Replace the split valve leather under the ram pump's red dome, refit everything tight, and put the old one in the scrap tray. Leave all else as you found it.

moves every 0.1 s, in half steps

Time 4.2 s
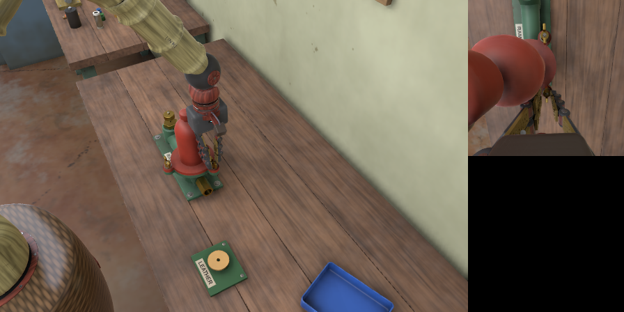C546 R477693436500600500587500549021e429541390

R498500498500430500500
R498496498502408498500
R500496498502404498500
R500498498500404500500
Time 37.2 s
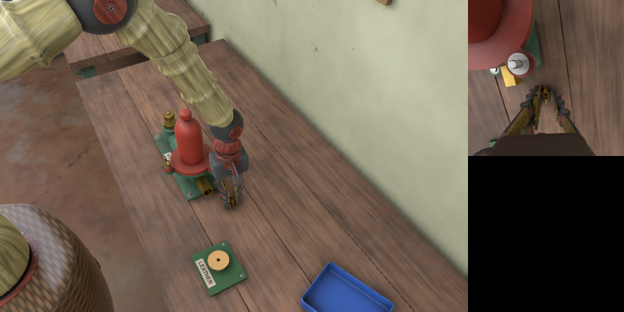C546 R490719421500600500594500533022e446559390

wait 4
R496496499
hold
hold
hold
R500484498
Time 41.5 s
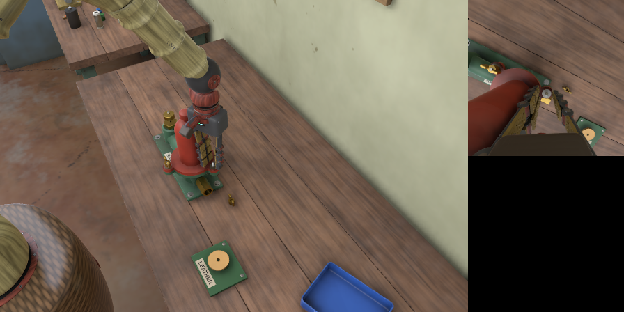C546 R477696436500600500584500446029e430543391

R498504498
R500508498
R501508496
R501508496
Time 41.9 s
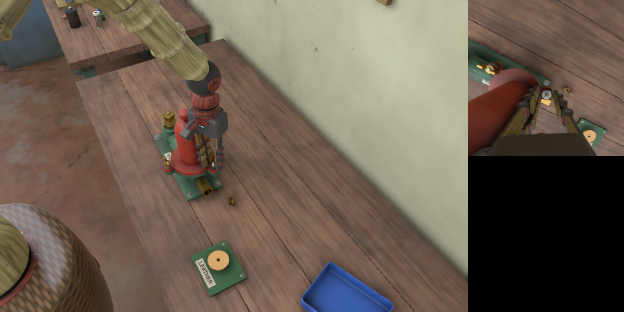C546 R477697436500600500584500446030e430544391

R498496498
hold
hold
hold
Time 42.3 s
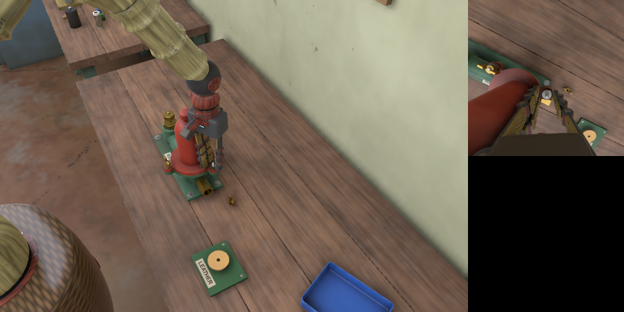C546 R477697436500600500584500446029e430544391

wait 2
R501498496
R500500498500500500486
R500500498
hold
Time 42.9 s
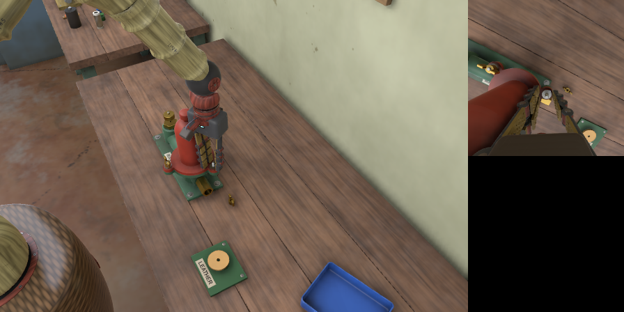C546 R477697436500600500584500446029e430544391

hold
hold
hold
hold
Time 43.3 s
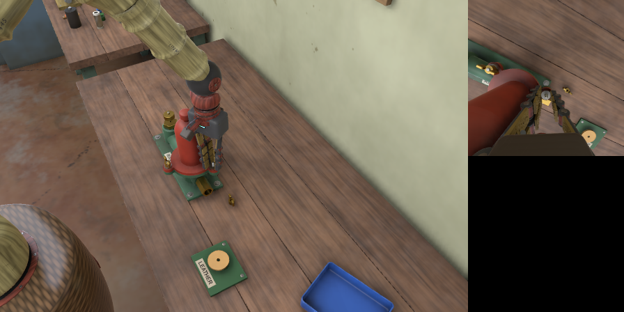C546 R478697436500600500584500446020e430544391

R496500497500500500494
hold
hold
R496488497
R496478497
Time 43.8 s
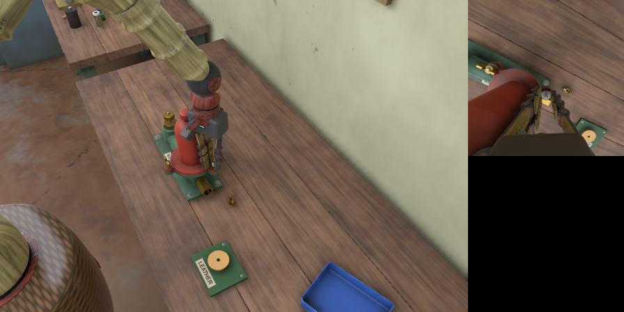C546 R478697436500600499584499446019e430544391

R498464498
R500458498502502500500
R516454498502508500500
R540458500500518500500
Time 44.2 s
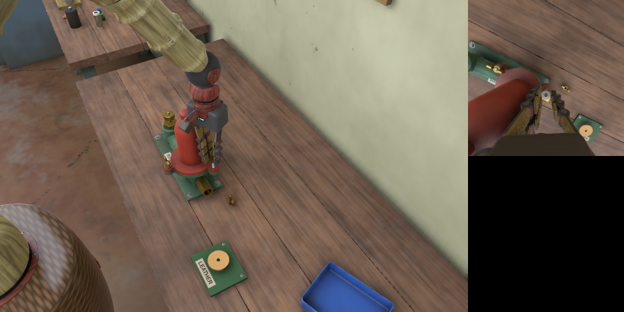C546 R478690436500600500583500444019e428540388

R572472504500532500500
R588498507500546500500
R570540504500556500500
R542576500500560500500
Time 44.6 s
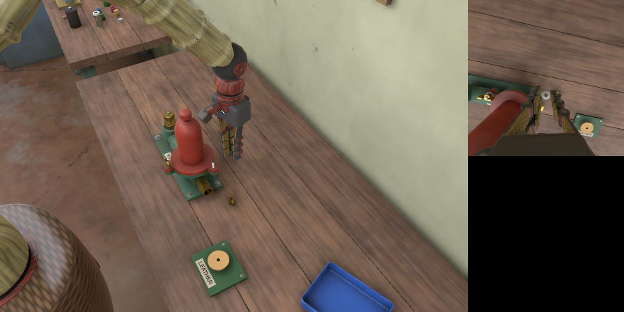C546 R493690437499600500563500422019e436545389

R519596497500558498500
R512596498501550496500
R508586499500536498500
R504574499502520498500
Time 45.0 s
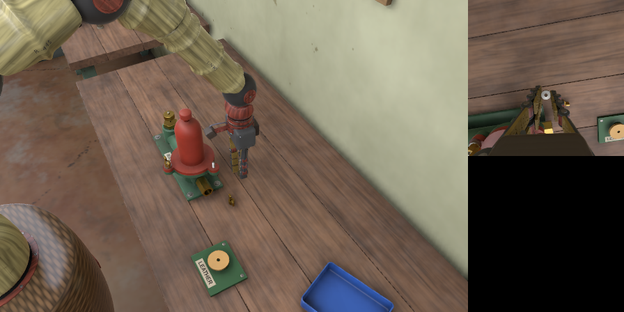C546 R497709437499600499533499406019e444559395

R502554498502508498500
R498536498
R498514500
hold
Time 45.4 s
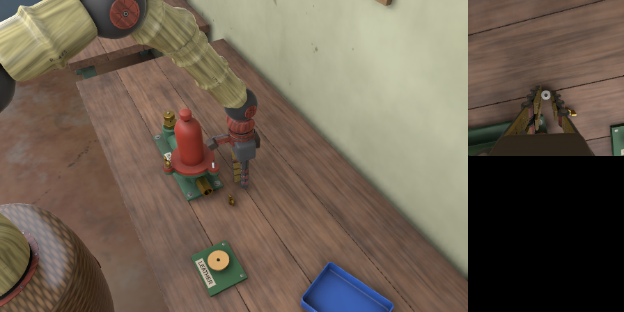C546 R497718437500600500529500404019e447565397

hold
hold
hold
R498502498
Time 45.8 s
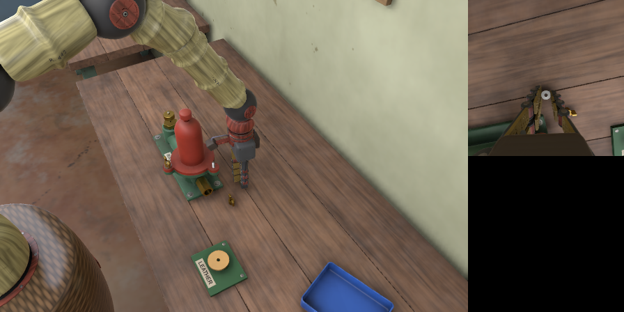C546 R497718437500600500530500404019e447565397

R498506498
R498510498
R500508500500500500510
hold
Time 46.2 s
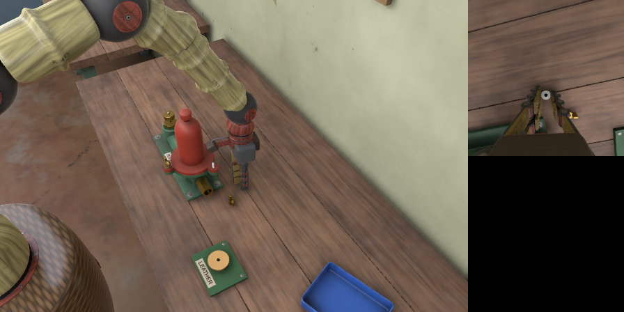C546 R497720437500600500530500404019e448566397

hold
hold
hold
hold
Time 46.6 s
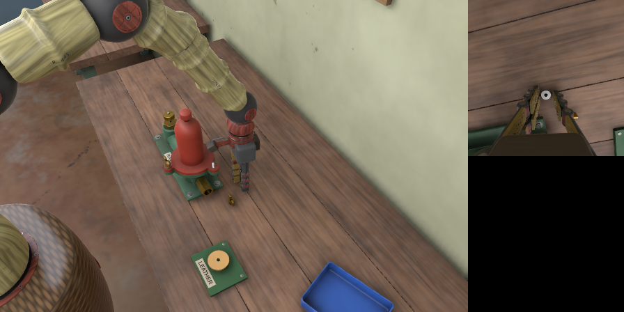C546 R498720437500600500530500404030e448566397

hold
hold
R498486498
R496468497
R496440497
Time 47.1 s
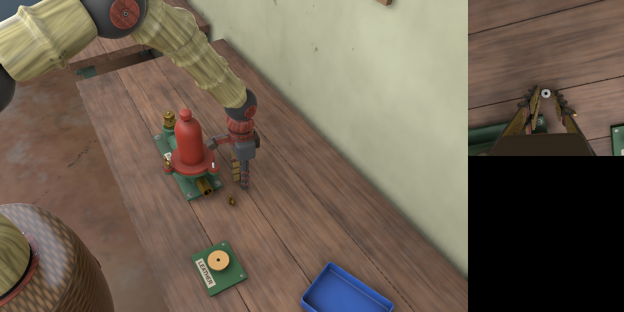C546 R497717437500600500530500404030e447565397

R492418497500502500500
R488400498500512500500
R484390500500524500491
R478388499500536500500
